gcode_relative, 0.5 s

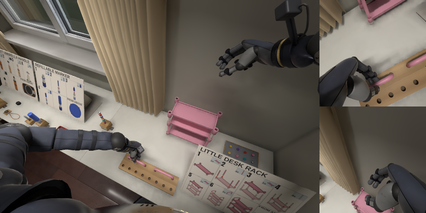R 501 -112 567, 0 59 -81, 100 0 0, 24, tips 15 27 124, 24 66 125, 6 66 125, -10 40 66, -21 39 59. L 328 177 69, -45 -8 -89, -88 22 42, 6, tips 15 -35 124, 24 -55 126, 7 -56 125, -10 -40 59, -21 -40 54. Base. Camera 123 13 846, 59 10 -80, 18 -98 0

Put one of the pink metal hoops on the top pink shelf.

T1 G91 G1 X-0.4 Y24.4 Z-67.2 A5.2 B-0.4 C-4.1 S23.9
T2 G91 G1 X6.8 Y-3.7 Z55.1 A0.0 B-0.1 C3.3 S0.0
T2 M100 (thumb) 0.9 -0.2 0.7
T2 M100 (ring) -0.4 -0.8 -1.5
T2 M100 (little) -0.2 -0.6 -1.0
